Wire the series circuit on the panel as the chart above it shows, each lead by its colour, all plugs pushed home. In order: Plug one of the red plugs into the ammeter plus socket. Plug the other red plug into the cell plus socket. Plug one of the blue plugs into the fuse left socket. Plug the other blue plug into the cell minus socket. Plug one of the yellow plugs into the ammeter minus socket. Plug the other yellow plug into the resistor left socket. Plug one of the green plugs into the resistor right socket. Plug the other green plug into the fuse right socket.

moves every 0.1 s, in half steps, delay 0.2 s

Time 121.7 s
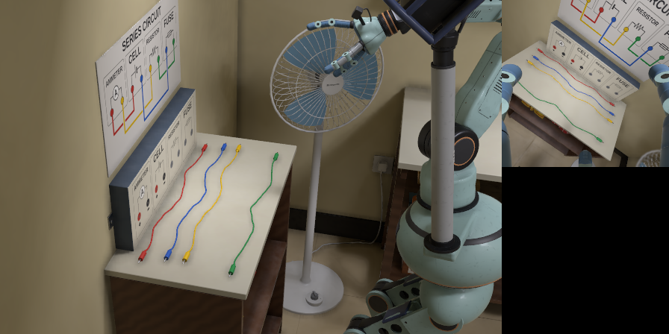C533 R551667635415552500501502600142t500418647i571541647m429541647e683653668

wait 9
Rt500501500i499500500m501500500
R497504500t500512500i490494500m510494500
R496506501
Rt500510499i491495499m509495499
Rt500507499i491495499m509495499
Rt500506500i490494500m510495500
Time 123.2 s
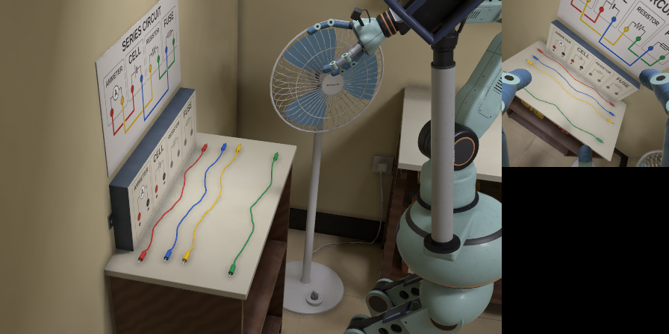C533 R550667636415552500501502600125t500429647i561535647m439535647e683652667

Rt500505500i490494500m510494500
Rt500506500i489494500m511494500
Rt500507500i490494500m510494500
R500498500t500508500i490494499m510494499
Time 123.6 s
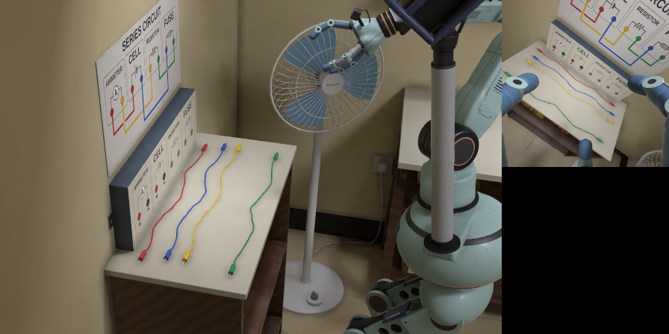C533 R550667636415552500501502600102t500437647i550529647m450529647e683652666

R500488500t500509500i490494495m510494495e500488500
R499470499t500509500i490494491m510494491e500470497
R497456500t500509500i488493488m512493488e502458496
R499448501t500512495i490494491m510494491e500458497
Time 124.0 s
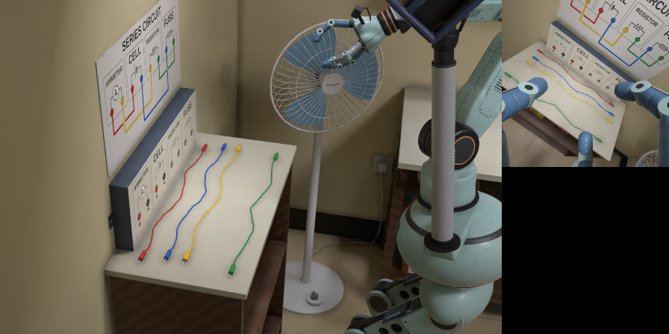C533 R551665635414552500501502600075t500448646i536521643m464521643e683651666

R500450500t500512491i490495495m510494495e502460496
R500458500t500512488i492495498m509495498e503460492
R500464500t500512491i495497499m505497499e506460489
R500476500t500509495i495497500m505497500e509462486
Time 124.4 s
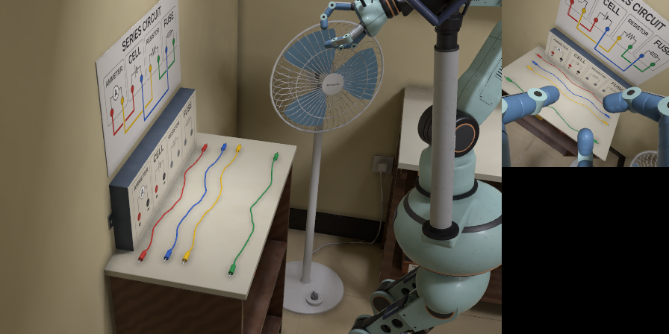C533 R550654635415552500501502600045t500463640i523514633m477513633e683642666

R500492500t500507498e510476488
Rt500505499
Rt500504500
Rt500505500
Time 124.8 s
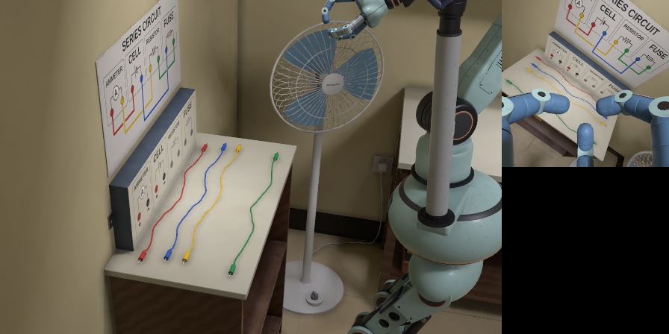C533 R550650636415552500501502600028t500474633i518510633m482510633e684635663

Rt500504499i497498498m503498498
Rt500503500i500500499m500500499
Ri501500500m499500500 B502504505
Ri501501501 B504510514
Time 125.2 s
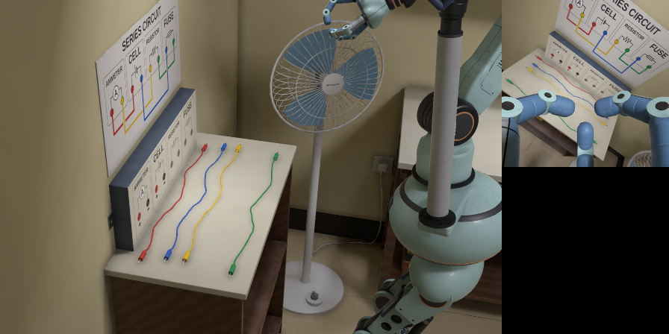C533 R551650635415552500501502600022t500480632i516509632m484509632e684635663

B506517524
B507524533
B509529540
B510531543
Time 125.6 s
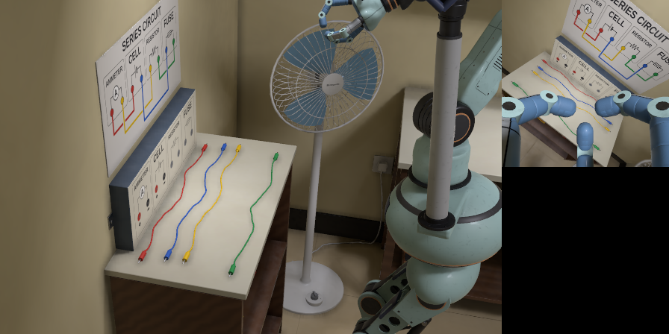C533 R547650628415552495496502600023t500480633i517510633m483509632e680635662

B511533546
B510533546
B509531543
B508527538
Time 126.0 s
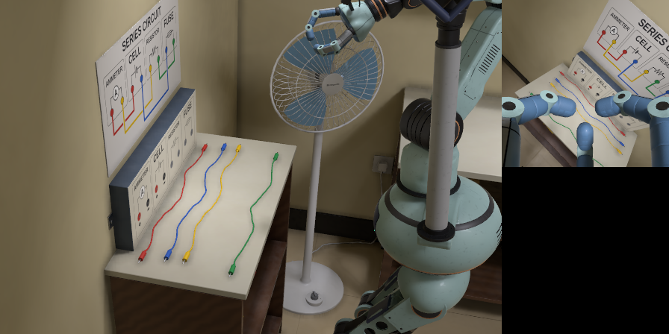C533 R538650607416552484482502598023t500480633i517510633m483509632e666635659

B507522531
B506516522
B504509513
hold
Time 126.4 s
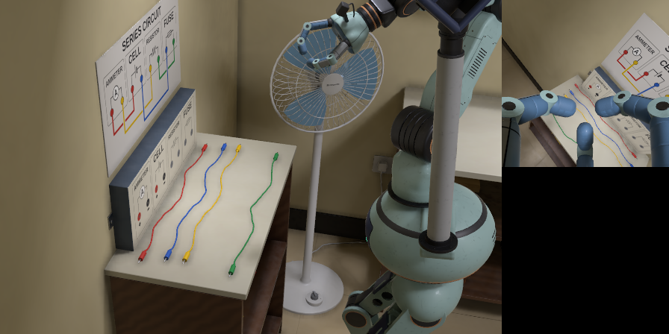C533 R534650588418552475472502596023t500480633i517510633m483509632e655635655

hold
B500500500
R496502498
R486506494504500502500
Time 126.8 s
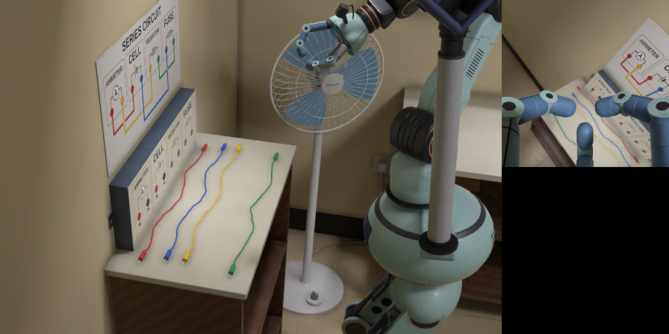C533 R533650587419552473470502595023t500480633i517510633m483509632e652635654

R475510491507498502500
R464518488511496503500
R448528486515496505500
R434538483518494505500
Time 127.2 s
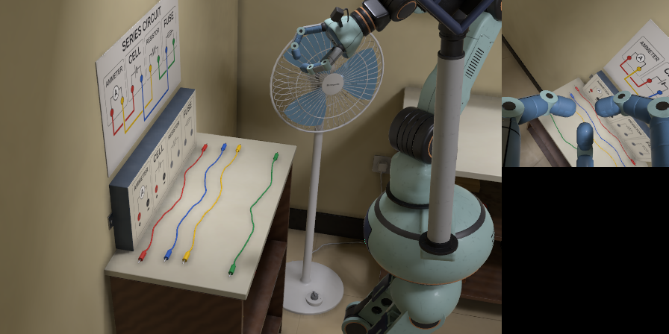C533 R529652585419552474469499595023t500480633i517510633m483509632e651633651

R424550484520494503500
R417562488523492503500
R411576494524488502500
R408592502524486502500
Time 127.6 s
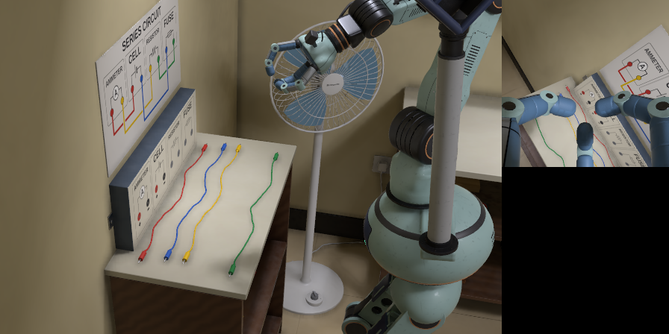C533 R514661581418554479465484592023t500480633i517510633m483509632e642625640

R409604509523486501500
R415612518523486498500
R423624527521484496500
R436628534516482496500
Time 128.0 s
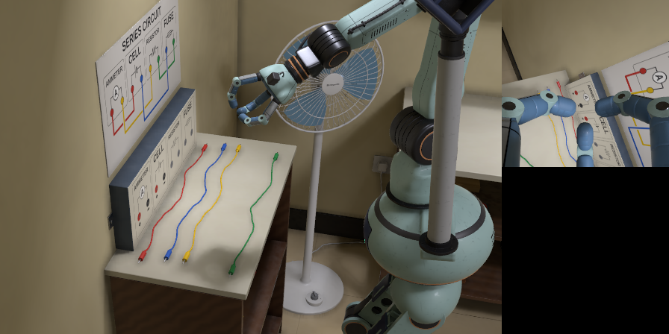C533 R494682582421558480456468584023t500480633i517510633m483509632e623617624

R448630541513482496500
R459626544510484496500
R471622545506486494500
R483614543503488494500
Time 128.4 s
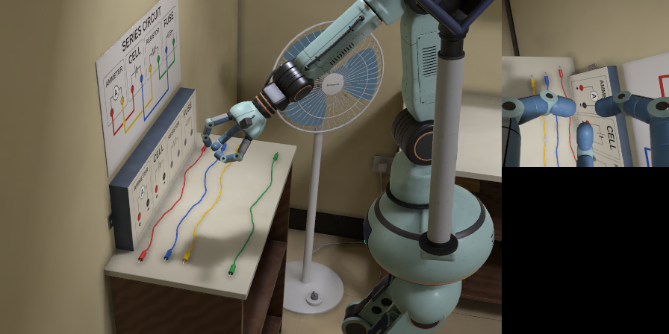C533 R480714590426563477443460572023t500480633i517510633m483509632e590618615

R493602539502490496500
R501590535500490497500
R506574530500492497500
R507558524499494499500
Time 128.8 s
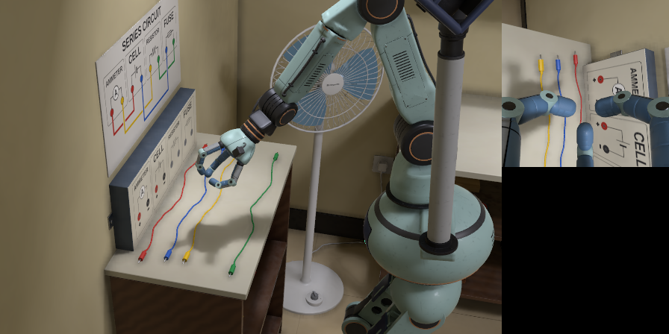C533 R477735598430566472436461566023t500480633i517510633m483509632e574623616

R505540517
R504524510499498499500
R503512503
hold
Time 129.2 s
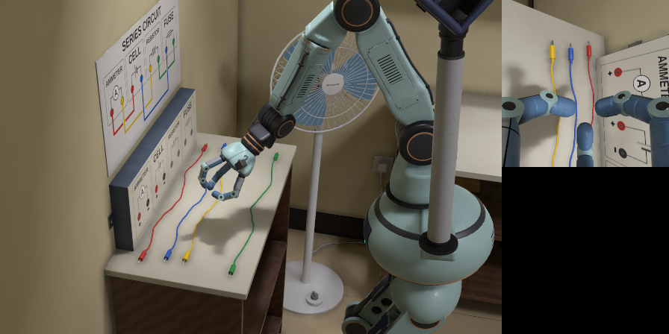C533 R479747602433567468433463564023t500480633i517510633m483509632e562629620

hold
R500498500
hold
R488500487500498500500
R471502470497492500500
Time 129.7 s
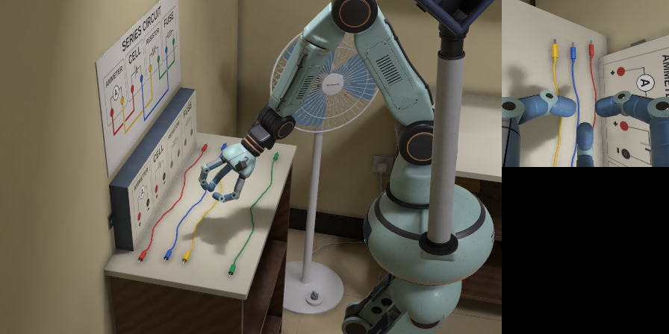C533 R479748602433567468433463564023t500480633i517510633m483509632e562630620

R456504457496488498500
R445506448494486500500
R435512440494484500500
R428520436494484500500
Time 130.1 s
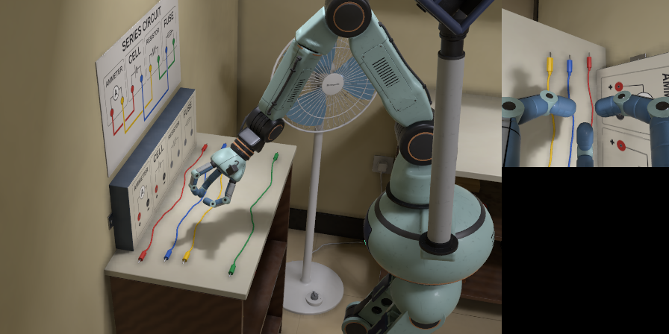C533 R470748593436566461428465559023t500480633i517510633m483509632e556633617

R425530439494486500500
R429536449494488500500t500498500i502501500m498502500
R439540462497490500500t500487501i512507502m488508502
R450542473499494501500t500483508i519511512m482511512
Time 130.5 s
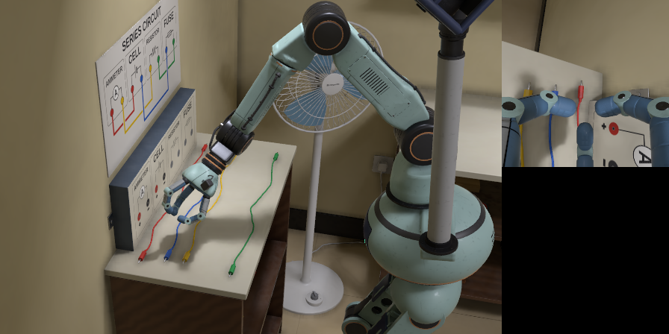C533 R456753581441565453422467553023t500480633i517510633m483509632e546641614

R458540482499496501500t500482512m484509512
R466536491i510506508
R480522497m496502503
R493510498
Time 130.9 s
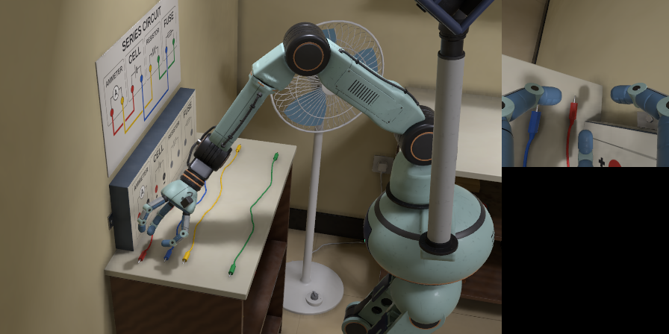C533 R445762575443565449419468549064t500461643i535520644m465520644e536653612

hold
Rt500498500
Rt500499500
hold
hold
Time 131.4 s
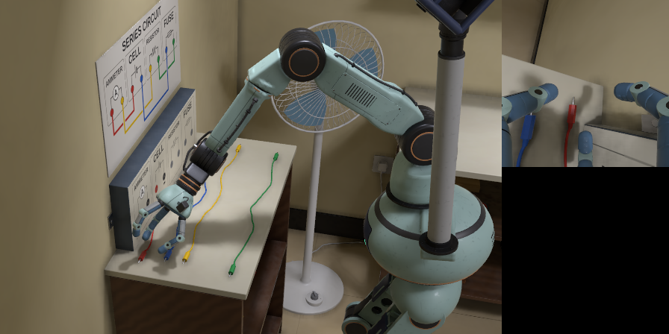C533 R443764575443565449419468549070t500457645i537522645m463522645e533657612

R493512504
R486524508
R486532511
R487532510
R493528504
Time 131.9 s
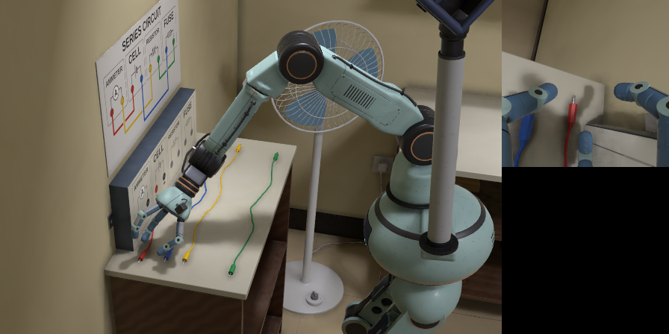C533 R442767576443565449419468549070t500458645i537522645m463522645e532659612

R500522500
R517512498
R531504495
R537498492
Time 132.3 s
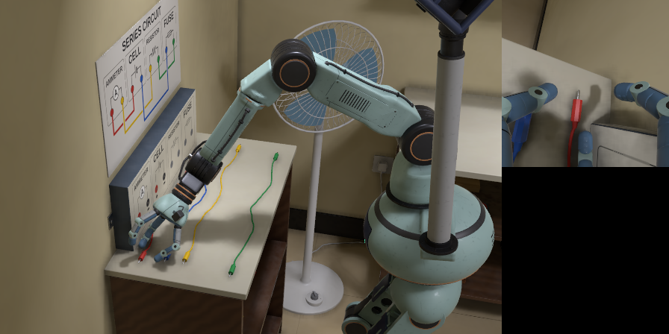C533 R441774577443565449419468549070t500458645i537522645m463522645e529664612

R538500491
R538500491
R538500491
R538500491
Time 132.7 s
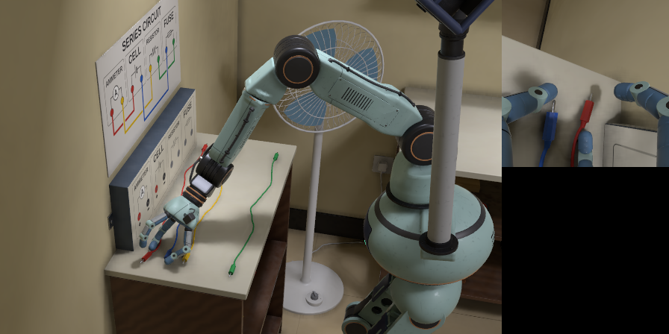C533 R449774575443564449419467550070t500458645i537522645m462522645e531660611

R534498492
R520482495
R504470499
R499478501
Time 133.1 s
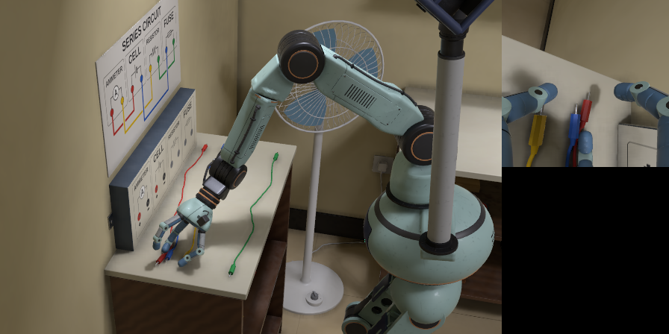C533 R456774574443564449420467550070t500458645i537522645m462522645e533657611

hold
hold
R499500501501490499500t500503496i495497493m506497493
R499500501506480497500t500509492i489494487m511494487
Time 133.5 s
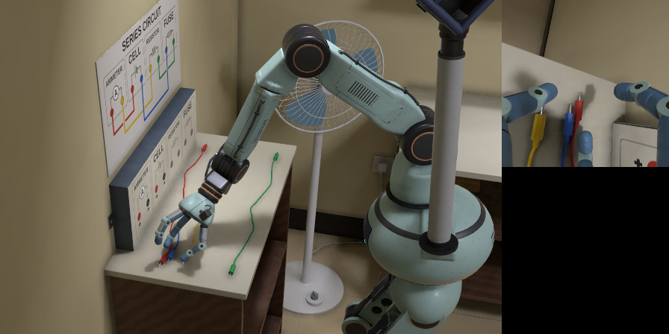C533 R457769574443564449419468550070t500458645i537522645m462522645e535654611

R498502504507472496500t500511488i490494489m510494489
R497502506507468496500t500510491i491494494m509495494
R498504507510464496500i491495498m508495498
R498504507513462496500t500504499i495497499m505497499
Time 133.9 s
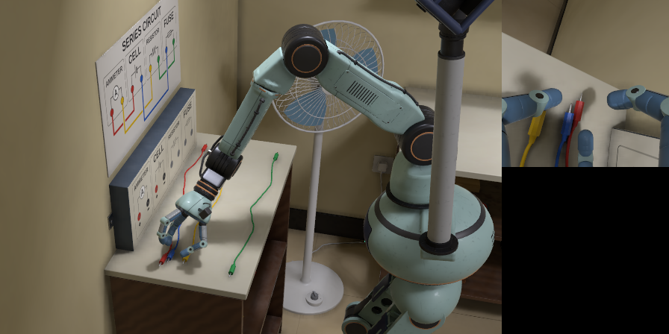C533 R457769574451567444413467537048t500466637i527516634m473516634e535655613

R498504507513462496500t500503500i496497500m505497500
R500504506511464497500t500506500i497498500m504498500
R500502506510470499500t500502500i500501500m500500499
R498502504509474497500t500506497i493496496m506496496
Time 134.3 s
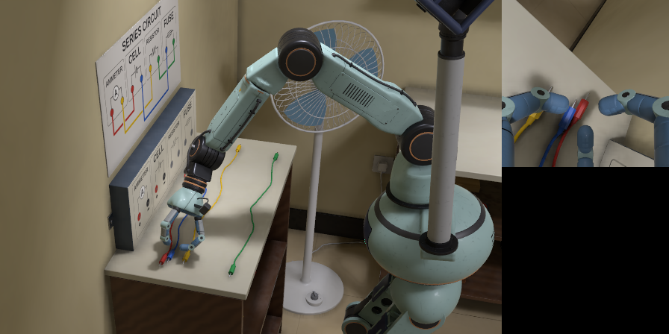C533 R457770575469573439406468509033t500473633i520512632m480512633e532658615

R500502503507476499500t500504500i498499500m501499500
R500502503506480500500t500504498i493496497m507496497
Rt500501501i502501502m499501502
Rt500500501
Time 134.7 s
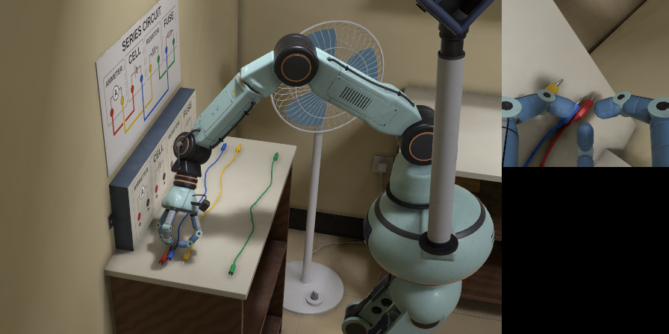C533 R457771577484578440406469485022t500480632i516509631m484509631e530663615

hold
hold
hold
R486502483504502499500
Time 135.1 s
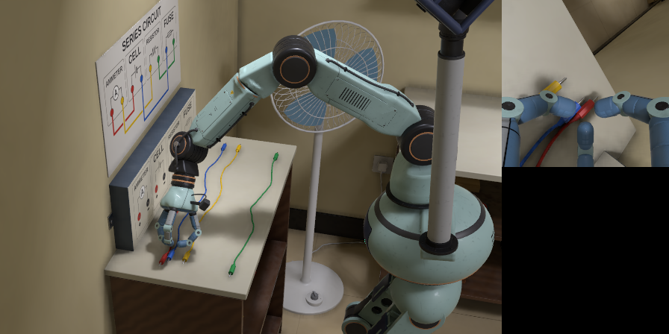C533 R457771577485579440407469482023t500480632i517510632m484510632e529663615

R475508465511506497500
R470514457513508496500
R471518458511508497500
R481524471507506499500
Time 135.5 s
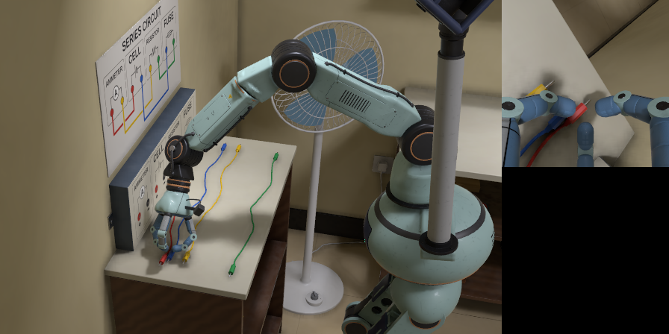C533 R454773572485582445406472483023t500480632i517510633m483510633e529664612

R488526484506504500500
R494522494
R500516500
R501512507
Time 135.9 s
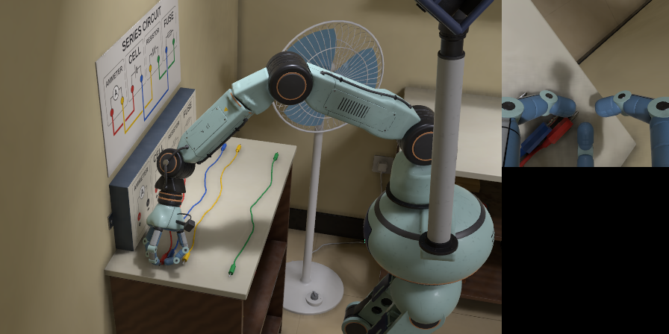C533 R450778566484585450405474485023t500480632i517510633m483510633e526670607

R503508511
R502504514
R502502514
hold
